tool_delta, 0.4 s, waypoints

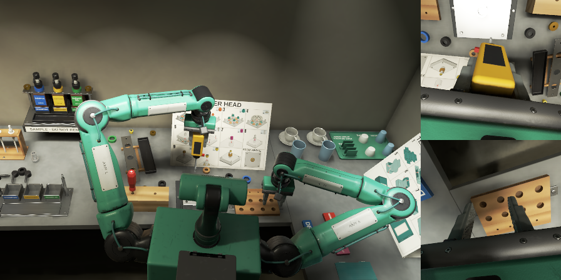R 349 1191 938, 0 100 1, -100 0 5, 50. L 52 1051 1089, 0 100 0, -100 0 6, 42. Base. Camera 1306, 6 69 72, 100 -9 0

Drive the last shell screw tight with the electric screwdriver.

R500500500500500500500 L505533520500500504490 B500500500
